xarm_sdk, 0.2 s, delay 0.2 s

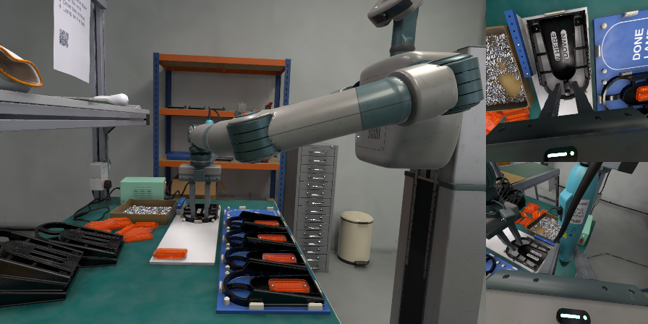R 622 -307 179, 77 29 -58, 35 -94 0, 36. L 630 -67 21, 0 0 -100, -100 -1 0, 31. Base. Camera 531 885 328, -4 -99 -13, -100 3 4
right.set_servo_cartesian([621.8, -307.5, 178.9, -179.9, -54.9, 20.4])
right.set_gripper_position(239)
left.set_servo_cartesian([629.6, -67.0, 21.1, 179.8, -0.1, -89.4])
left.set_gripper_position(204)
base.move(0.0, 0.0, 0.0)

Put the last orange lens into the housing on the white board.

right.set_servo_cartesian([621.2, -307.5, 180.6, -180.0, -55.1, 20.4])
right.set_gripper_position(170)
left.set_servo_cartesian([631.2, -57.0, 65.4, 179.8, -0.1, -89.4])
base.move(-0.1, 0.0, 0.0)
